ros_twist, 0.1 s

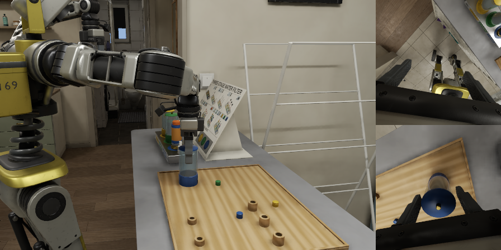R 312 -362 100, -1 0 -100, 69 73 -1, 72. L 320 180 361, 0 0 -100, 0 -100 0, 110. Base. Camera -294 -958 414, 69 68 -25, 70 -71 0

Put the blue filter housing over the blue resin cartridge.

right_twist: {linear: {x: -0.002, y: 0.000, z: 0.006}, angular: {x: 0.00, y: 0.00, z: 0.00}}
right_gripper: {position: 0.049}
left_twist: {linear: {x: 0.000, y: 0.000, z: 0.000}, angular: {x: 0.00, y: 0.00, z: 0.00}}
left_gripper: {position: 0.110}
cmd_vel: {linear: {x: 0.000, y: 0.000}, angular: {z: 0.00}}
